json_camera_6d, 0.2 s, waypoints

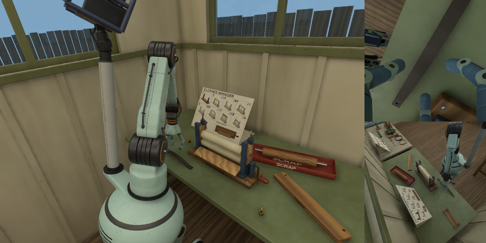R -54 148 1206, 0 93 37, 74 -25 62, 66, tips 0 -41 147, 36 21 147, -35 21 147. Base. Camera 740, -8 -89 -45
{"arm": {"position": [-0.054, 0.148, 1.206], "rotation": [-0.670, -0.278, 0.688, 0.742, -0.249, 0.622], "gripper": 0.066, "thumb": [0.000, -0.041, 0.147], "index": [0.036, 0.021, 0.147], "middle": [-0.035, 0.021, 0.147]}, "base": [0.000, 0.000, 0.000]}

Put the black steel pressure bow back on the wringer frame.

{"arm": {"position": [-0.054, 0.151, 1.208], "rotation": [-0.671, -0.280, 0.687, 0.742, -0.250, 0.622], "gripper": 0.064, "thumb": [0.000, -0.038, 0.147], "index": [0.033, 0.019, 0.147], "middle": [-0.033, 0.019, 0.147]}, "base": [0.000, 0.000, 0.000]}
